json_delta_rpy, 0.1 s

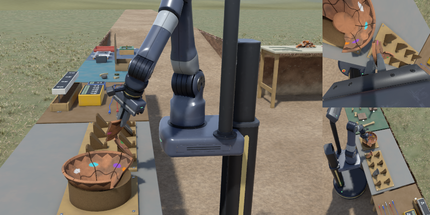R 324 186 217, 31 -31 -90, 65 -62 44, 9. Base. Camera 278 1383 623, -8 -96 -29, -100 8 0

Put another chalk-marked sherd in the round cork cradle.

{"arm": {"position": {"x": -6.0, "y": 19.0, "z": -0.8}, "rotation": {"roll": -0.1, "pitch": -0.1, "yaw": 5.6}, "grip": 0.00}}
